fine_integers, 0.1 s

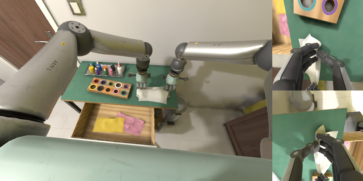R 574 -185 884, -1 0 -100, -100 0 1, 1, tips 0 -7 143, 23 5 145, 0 12 147, -23 5 145. L 575 6 884, 0 -1 -100, 100 -1 0, 0, tips 0 7 144, 23 -5 145, 0 -11 147, -23 -5 145. Base. Head 5 56. Camera 127 5 1491, 55 5 -83, 9 -100 0
57384,-18488,88437,22191,-22163,-39,116,0,-686,14342,2303,527,14549,0,1200,14697,-2303,544,14489,57491,584,88406,22255,22112,-154,26,0,683,14362,2303,-545,14479,0,-1113,14717,-2303,-511,14548,0,0,0,884,9768

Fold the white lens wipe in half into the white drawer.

58105,-18500,87728,22206,-22161,-23,0,0,-332,14218,2303,514,14551,0,578,14482,-2303,574,14460,58311,662,87712,22250,22106,-134,52,0,207,14156,2303,-602,14462,0,-499,14507,-2303,-497,14498,-3,12,-3,879,9767
